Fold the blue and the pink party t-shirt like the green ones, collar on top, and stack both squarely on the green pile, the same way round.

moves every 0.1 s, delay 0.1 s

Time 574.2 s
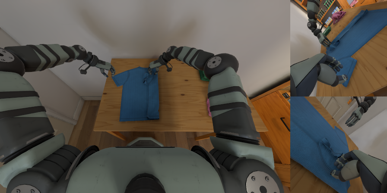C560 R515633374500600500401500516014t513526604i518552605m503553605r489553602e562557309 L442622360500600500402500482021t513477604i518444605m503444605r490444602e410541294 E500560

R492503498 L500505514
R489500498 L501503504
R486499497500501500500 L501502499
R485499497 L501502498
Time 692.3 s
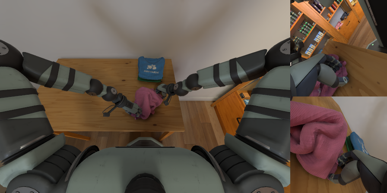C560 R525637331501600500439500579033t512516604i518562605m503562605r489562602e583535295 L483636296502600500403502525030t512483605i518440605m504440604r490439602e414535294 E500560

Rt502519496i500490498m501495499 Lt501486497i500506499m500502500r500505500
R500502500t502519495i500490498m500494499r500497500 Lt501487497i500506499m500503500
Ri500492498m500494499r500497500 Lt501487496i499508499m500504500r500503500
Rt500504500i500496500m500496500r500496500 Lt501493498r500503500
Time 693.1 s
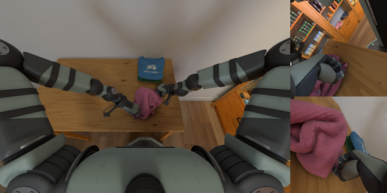C560 R525637331501600500439500579007t513533602i518551604m504553604r489551603e583535295 L483636296501600500403501525004t514464601i517449603m504447603r490447602e414535294 E500560

Rt500500501i500499500m500498500 Lt500495498i500505499m500502501r500502500
Rt501506498i500495499m500496499r500498500 Lt500493497i500506498m500503500r500503500
Rt501509497i499494499 Lm500503500
Rt501511496i499493498m500496499r500498500 Lt501493497
Rt501510496i499493498m500496499 Li500506498r500501500
Rt501511496i500492498r500498500 Lt501493497
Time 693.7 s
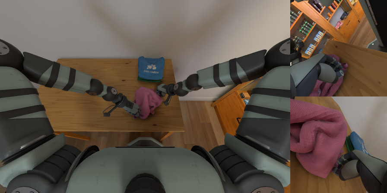C560 R525637331501600500439500579002t513535602i517549604m504550604r489548603e583535295 L483636296501600500403501525000t514462601i517450603m504450603r490451602e414535294 E500560

Rm500496499 Li500507498r500501500
Rt501512495i500492497r500498500 Lt500492497
Rt501513495i500491497m500495499 Lm500501500
Rr500498500
Li500508498m500502501r500501500
Ri499490497m500495498 Lt501492497
R500500499t501514494r500499500 L497504499
R502496500i499490496 L495500499t501491496i499508498m500502500r500502500
R504491500m501495498r500499500 L494495499
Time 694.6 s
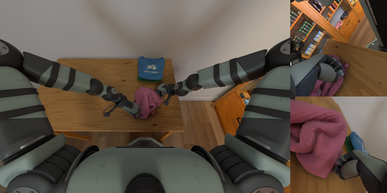C560 R525637331501600500439500579000t514535603i518548605m503547605r489544603e583535294 L482636296501600500403501525000t514462601i518450604m504452603r490452602e414535294 E500560

R505487501i499489496 L494490498i499509497
R506485500 L495486498t501490496m500502499
R506484500 L495484498
R507484501t502514494m500498499r500499500 L495484499r500501500
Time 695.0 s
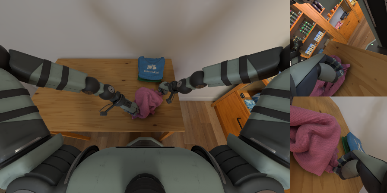C560 R528632331501600500439500579000t513536602i517548605m504544603r489543603e586531291 L480632296500600500403500524000t513462601i517451604m503452604r490454602e413532290 E500560

R506486501 L495486499i500510497e491494490
R505489500 L496489499m500503500
R503494500 L498493499m500503499
Ri500488495 Lt502489495r500501500
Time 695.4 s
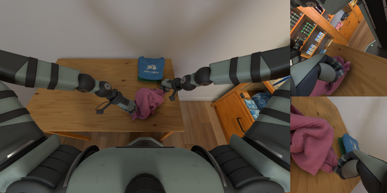C560 R530626332501600500439500579000t513536602i517548605m504544603r489543603e588528287 L478627296500600500403500524000t513462602i518451605m503453604r490455602e409529286 E500560

R500499500 Li499510496m500503499
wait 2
Li500511496
hold
R501498499500500501500 L498498500500501499500
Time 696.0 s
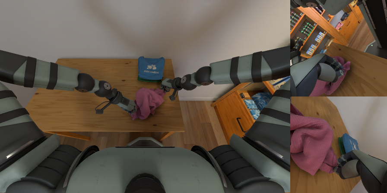C560 R530626332501600500439500579000t513537602i519548605m504543603r489543603e588528286 L478626296500600500403500524000t513462602i517451605m503453604r490455602e409528285 E500560

R504494498499501501500 L495494502500501498500r500501500
R506491498499501502500 L492491504500502498500t501488495
R506490498499500502500 L490490504499503498500
R507489498498500502500 L490489504499503498500
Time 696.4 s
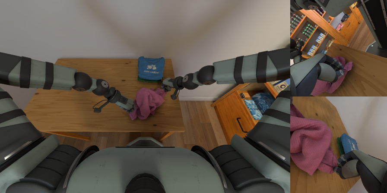C560 R532624332499600499440500580000t512538602i519548605m504543603r489543603e590527284 L476624297502600500403502526000t513462602i518451605m503454604r490456602e407528283 E500560

R507488498498501502500m500499500 L489488505499503497500m501503499
R508487498498501503500 L488487505499503497500
R508486497498501503500 L488486506499503497500
R508485497498501503500r500499500 L489485506499503497500
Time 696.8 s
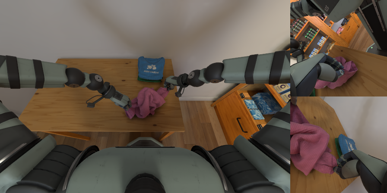C560 R535619331495600496440500580000t512538602i519548605m504543603r489543603e595526279 L472619299506600498405507530000t513461602i518451605m504453604r490456602e402527278 E500560

R508484496498500502500 L488484506499504497500
R508483496498500502500 L488483507499504497500
R508482496498501503500 L488482507499504496500
R508481496498501503500 L488481507499504496500
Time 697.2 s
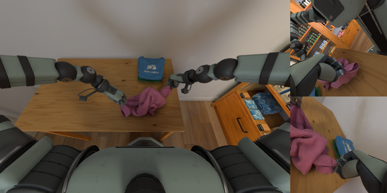C560 R538613330491599493441500581000t512538602i519548605m504543603r489542603e599524273 L467613303511599496407512535000t513461602i518451605m504453604r490456602e399527274 E500560

R508481496498501503500 L488481507499504496500
R508480496498501504500 L488480507498503496500
R507480495499500505500e514506483 L488480507498503496500
R507479495501499505500 L488479508498502495500
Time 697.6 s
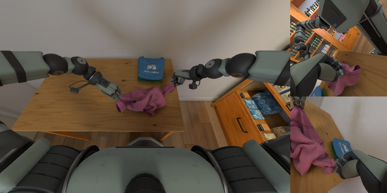C560 R541605328486599491442499582000t512538602i519548605m504543603r489542603e603524265 L462604306517598493410518540000t513461602i518451605m504453604r490456602e397527271 E500560

R507478494501499505500 L489478508497502495500
R507478494501500505500 L489478507497502495500
R507479494501500505500e516513485 L489479507498502495500
R506478494501500505500e518519487 L489479507498502495500m500504498
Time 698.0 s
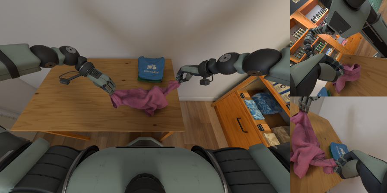C560 R544595326478597492442494581000t512538602i519548605m504543603r489542603e609526257 L457595310524596488413526542000t513461602i518451605m504453605r490456602e394529269 E500560

R506478494501500505500e516519489 L490479507497502495500
R506479493501499504500e513518490 L491480507497501495500
R505480493500499504500e512517492 L492480506498501496500
R505480493500500504500e509516494 L492481506498501496500
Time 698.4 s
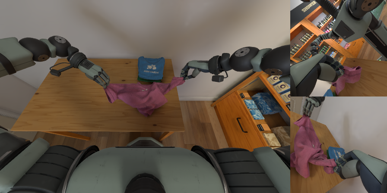C560 R546586324471595493442488581000t512538602i519548605m504543603r489542603e616535251 L453586313530594484417534543000t513461602i518451605m504453604r490456602e391532269 E500560

R505481494501500504500e508514495 L492481506498502496500
R504482494501500504500e506513497 L493482505498502496500
R503482494500500503500e505511499 L494483505499501497500
R502487495500500502500 L495488503499500498500
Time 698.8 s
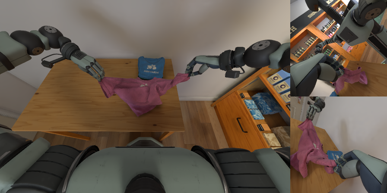C560 R548578322465594494443484581000t512538602i519548605m504543603r489542603e620542249 L450578316535592481420540544000t513461602i518451605m504453604r490456602e390535270 E500560

R501494497
L499498499500500499500
hold
L500500499
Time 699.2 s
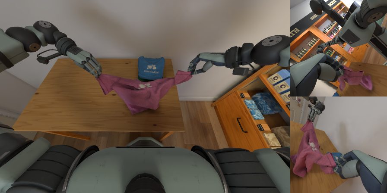C560 R548575321463593494443483581000t512538602i519548605m504543603r489542603e621544248 L449575317537591480421542544000t513461602i518451605m504453604r490456602e389536270 E500560

hold
hold
hold
hold
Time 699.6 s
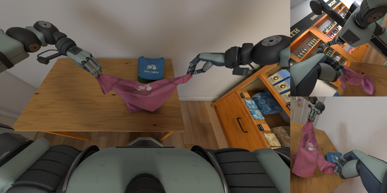C560 R548575321463593494443483581000t512538602i519548605m504543603r489542603e621544248 L449575317537591480421543544000t513461602i518451605m504453604r490456602e389536270 E500560

hold
hold
hold
hold
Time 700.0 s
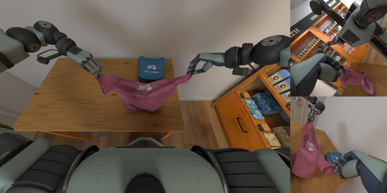C560 R548575321463593494443483581000t512538602i519548605m504543603r489542603e621544248 L449575317537591480421542544000t513461602i518451605m504453604r490456602e389536270 E500560

hold
hold
hold
hold
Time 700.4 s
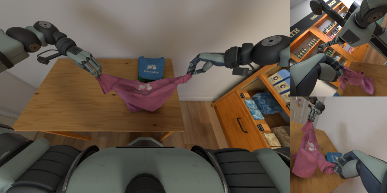C560 R548575321463593494443483581000t512538602i519548605m504543603r489542603e621544248 L449575317537591480421542544000t513461602i518451605m504453604r490456602e389536270 E500560

hold
hold
hold
hold
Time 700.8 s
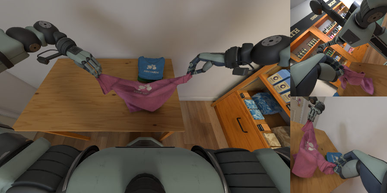C560 R548575321463593494443483581000t512538602i519548605m504543603r489542603e621544248 L449575317537591480421542544000t513461602i518451605m504453604r490456602e389536270 E500560

hold
hold
hold
hold
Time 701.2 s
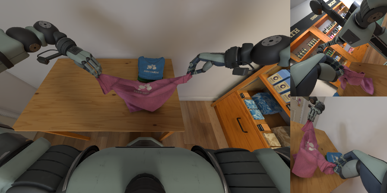C560 R548575321463593494443483581000t512538602i519548605m504543603r489542603e621544248 L449575317537591480421542544000t513461602i518451605m504453604r490456602e389536270 E500560

hold
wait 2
Le503502507
hold
R501496500501500501500 L500495498500500499500
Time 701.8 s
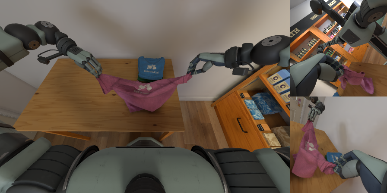C560 R548575321464593494443483581000t512538602i519548605m504543603r489542603e621544248 L449575318537591480421542544000t513461602i518451605m504453604r490456602e390537271 E500560

R501490501501499502500e501504503 L499490500499500499500
R501485501501499503500e500504505 L498485502499499498500
R502483501500500503500e500503505 L498482502499499498500
R502480501500500503500e500501505 L497481503498499497500
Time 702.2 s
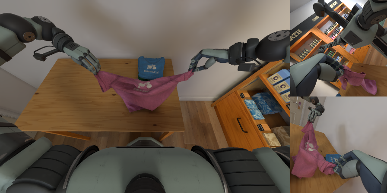C560 R549570322461592494443480580000t512538602i519548605m504543603r489542603e621545249 L449570318540589479421545543000t513461602i518451605m504453604r490456602e390537272 E500560

R502479502501499504500e499500505 L497480503498499497500
R502478502501499504500e499500505 L497478504498498497500
R502478502501499504500e498499505 L497477504498498496500
R502477502501499504500e497497506 L497477504498499496500
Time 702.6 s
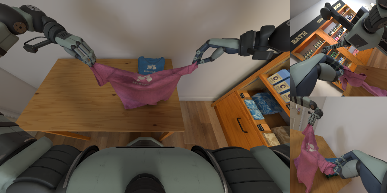C560 R550561323456589495444477579000t512538602i519548605m504543603r489542603e621545251 L448561320544587478423549540000t513461602i518451605m504453604r490456602e390538273 E500560

R501475503501499504500e497496507 L497477504499499496500
R502476503501499504500e497495506 L497476504499499496500
R502477502501499504500e497495504 L497476504498498496500
R502477502501499504500 L498477503498498497500e508495507
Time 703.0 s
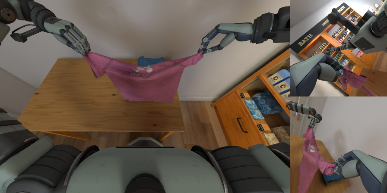C560 R550551325450587495444472578000t512538602i519548605m504543603r489542603e620544253 L447551323549584476425555537000t513461602i518451605m504453604r490456602e391538274 E500560

R502477502501499504500 L498478503498499497500e510493507
R502479502501500504500 L498479503499499497500e510492507
R502480502500500504500 L498481503499499497500e510492507
R501482501500499503500 L498482503499499497500e511492506
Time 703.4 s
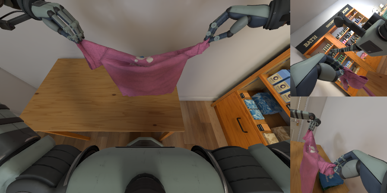C560 R551542326445584496445468577000t512538602i519548605m504543603r489542603e619542254 L446542325553581475427559534000t513461602i518451605m504453604r490456602e394536277 E500560

R501484501501499503500 L498484502499499497500e512492506
R501488500 L498488501499499498500e510494505
hold
R499498499
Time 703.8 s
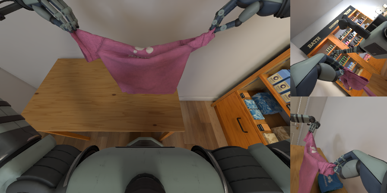C560 R551536327443582496445466577000t512538602i519548605m504543603r489542603e618539255 L446536326556579475428562532000t513461602i518451605m504453604r490456602e398532279 E500560

R499499499
hold
hold
hold
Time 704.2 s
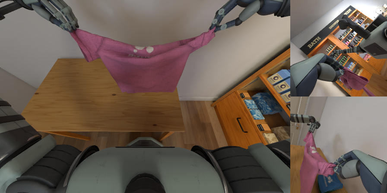C560 R551536327443582496445466577000t512538602i519548605m504543603r489542603e618539255 L446536326556579475428562532000t513461602i518451605m504453604r490456602e399532279 E500560

hold
hold
hold
hold
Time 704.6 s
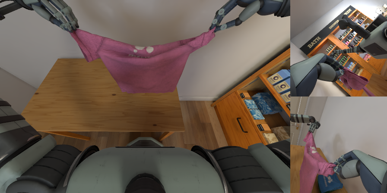C560 R551536327443582496445466577000t512538602i519548605m504543603r489542603e617539255 L446536326556579475428562532000t513461602i518451605m504453604r490456602e399532279 E500560

hold
hold
hold
hold
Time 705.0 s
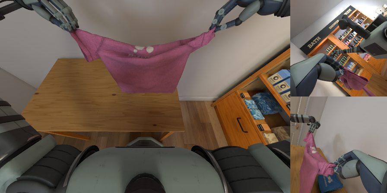C560 R551536327443582496445466577000t512538602i519548605m504543603r489542603e617539255 L446536326556579475428562532000t513461602i518451605m504453604r490456602e399532279 E500560

hold
hold
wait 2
B500503500
B500511500
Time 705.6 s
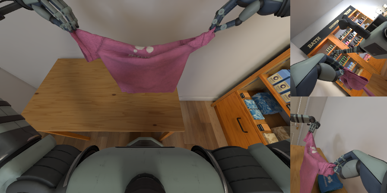C560 R551536327443582496445466577000t512538602i519548605m504543603r489542603e618539255 L446536326556579475428562532000t513461602i518451605m504453604r490456602e399532279 E500560

B501521500
B501530500
B501538501
B502545501
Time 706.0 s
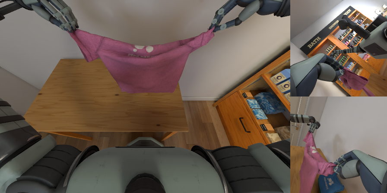C560 R551536327442582496446466577000t512538602i519548605m504543603r489542603e616539255 L445536326556579475428561532000t513461602i518451605m504453604r490456602e397532279 E500560

B502552500
B502557500
B502562500
B503565501
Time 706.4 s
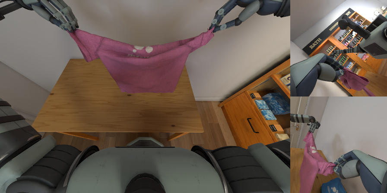C560 R551536327442582495446466577000t512538602i519548605m504543603r489542603e617539255 L446536326556579475428562532000t513461602i518451605m504453604r490456602e398532279 E500560

B503568501
B503569501
B502568500
B502566500
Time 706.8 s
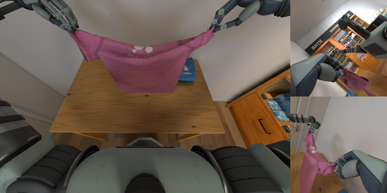C560 R551536327443582496445466577000t512538602i519548605m504543603r489542603e618539255 L446536326556579475428562532000t513461602i518451605m504453604r490456602e399532279 E500560

B502563500
B502559501
B502554501
R502500499 B502548501
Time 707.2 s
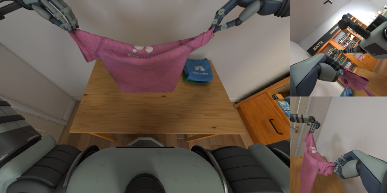C560 R551536327443582496445466577000t512538602i519548605m504543603r489542603e618539255 L446536326556579475428562532000t513461602i518451605m504453604r490456602e399532279 E500560

B502541500
B501532500
B501524500
B501515500
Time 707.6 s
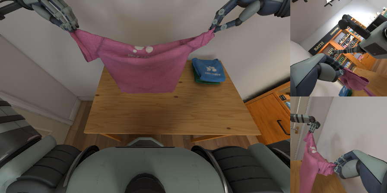C560 R552536327443582495445466577000t512538602i519548605m504543603r489542603e619539254 L446536326557578475428562532000t513461602i518451605m504453604r490456602e400532279 E500560

hold
hold
hold
hold
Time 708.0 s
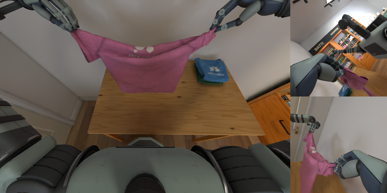C560 R552536327443582496445466577000t512538602i519548605m504543603r489542603e618539255 L446536326556579475428562532000t513461602i518451605m504453604r490456602e399532279 E500560

hold
hold
hold
hold
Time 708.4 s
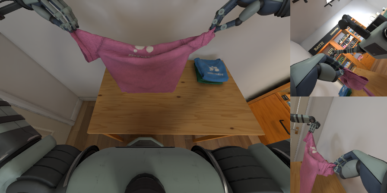C560 R551536327443582496445466577000t512538602i519548605m504543603r489542603e618539255 L446536326556579475428562532000t513461602i518451605m504453604r490456602e399532279 E500560

R501500500 L501499500
R501500506501500499500 L500500506500497500500
R500500513503500499500 L499500513500493501500
R500500518503500499500 L498500518500491501500
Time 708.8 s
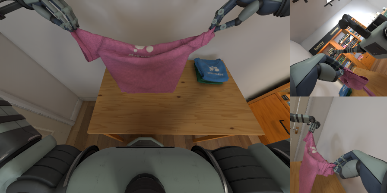C560 R551536328443582496445466576000t512538602i519548605m504543603r489542603e617538256 L446536327557579476428562531000t513461602i518451605m504453604r490456602e399532280 E500560

R500500520503500498500 L498500520500490501500
R500500520504501498500 L499500521500489501500
R500501520504501498500 L499500521500488501500
R501501521504500498500 L499501521500488501500
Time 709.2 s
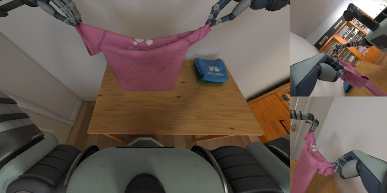C560 R552536337445584500445464575000t512538602i519548605m504543603r489542603e614535259 L445536336558580484423560520000t513461602i518451605m504453604r490456602e402532282 E500560

R501501523504500498500 L498501522500488501500
R500502524504501498500 L498501524500487502500
R500501524505501498500 L499501524500487502500e513500511
R501501524505501498500 L499502524500487501500e513502511
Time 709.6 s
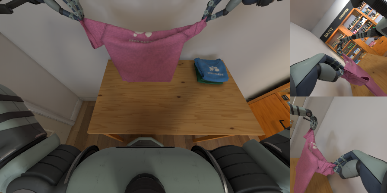C560 R552537348448585505444461573000t512538602i519548605m504543603r489542603e610533265 L445537347559581495419559505000t513461602i518451605m504453604r490456602e405533285 E500560

R501502524505500498500 L499502524501486501500e511502509
R500502524505500497500 L499502523500485502500
R500502524505501497500 L499501523500485502500
R500502524505501498500 L498501523500486501500
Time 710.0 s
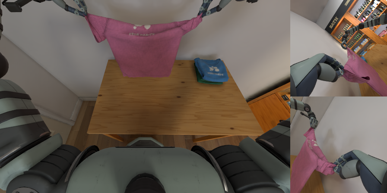C560 R552539359451586512442458570000t512538602i519548605m504543603r489542603e605531271 L445538359557582507419557489000t513461602i518451605m504453604r490456602e409533289 E500560

R500502523505501498500 L499502522500487501500
R501503523505502498500 L500503522500487501500
R501503523505502498500t503512495 L500503521500487501500
R500503522505502498500 L499503520500488501500
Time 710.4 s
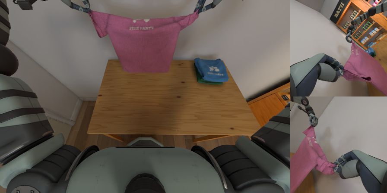C560 R553540370454587519442455568000t512539602i519548605m504543603r489542603e600530277 L444539370553583518422556472000t513461602i518451605m504453604r490456602e413534292 E500560

R500503521505502498500 L499503519500488501500e514504510
R500503520505502498500m500498500 L500504519500488501500e514504509
R500504519505502498500 L500504518499489501500
R500503518505502498500i498487495m500498499 L500504516499489501500
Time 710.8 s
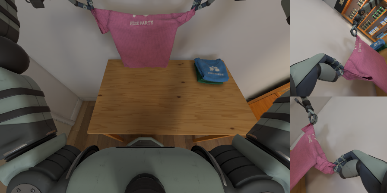C560 R553541380458587526443452566000t512539602i519548605m504543603r489542603e595531283 L444540379548584527427555458000t512461602i518451605m504453604r490456602e417535295 E500560

R501503517505502498500t503512495 L500504515500489500500
R500503516504502498500r500499500 L500504514500490500500
R500503515504502499500 L499504513500491501500
R500504513504501499500 L500504512500491501500
